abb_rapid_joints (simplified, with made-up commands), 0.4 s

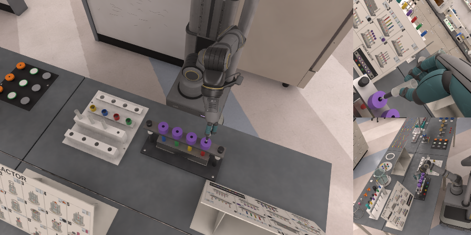R joints 82 -33 66 75 46 79 -17, 443 177 297, 1 1 -100, 97 26 2, 11, tips 15 31 104, 20 55 105, 3 53 103. Torso joints 377. Base. Camera 830 205 990, -47 -17 -86, -38 93 2
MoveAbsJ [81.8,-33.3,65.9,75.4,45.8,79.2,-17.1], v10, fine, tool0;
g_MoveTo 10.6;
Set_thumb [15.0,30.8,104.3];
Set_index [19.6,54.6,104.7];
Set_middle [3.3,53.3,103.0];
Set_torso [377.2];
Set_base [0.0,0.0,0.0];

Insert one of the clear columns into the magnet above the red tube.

MoveAbsJ [74.7,-36.3,62.6,87.2,47.2,72.0,-20.5], v150, fine, tool0;
g_MoveTo 0.0;
Set_thumb [15.3,35.3,102.9];
Set_index [19.3,52.2,104.1];
Set_middle [3.4,51.8,102.6];
Set_base [0.0,0.1,0.0];
